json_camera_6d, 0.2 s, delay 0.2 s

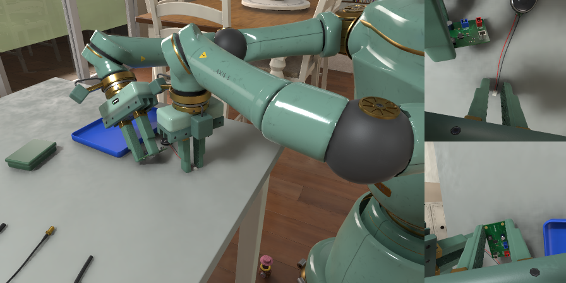R -127 20 618, 38 92 -9, -75 36 55, 29. L -38 40 620, -1 85 53, 81 -30 50, 18. Camera 371, 2 -85 -52
{"right": {"position": [-0.127, 0.020, 0.618], "rotation": [-0.541, 0.142, -0.829, -0.752, 0.361, 0.552], "gripper": 0.029}, "left": {"position": [-0.038, 0.040, 0.620], "rotation": [-0.581, -0.434, 0.689, 0.814, -0.297, 0.499], "gripper": 0.018}}

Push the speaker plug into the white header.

{"right": {"position": [-0.128, 0.020, 0.619], "rotation": [-0.541, 0.142, -0.829, -0.751, 0.362, 0.552], "gripper": 0.000}, "left": {"position": [-0.038, 0.040, 0.622], "rotation": [-0.580, -0.434, 0.689, 0.814, -0.297, 0.499], "gripper": 0.000}}
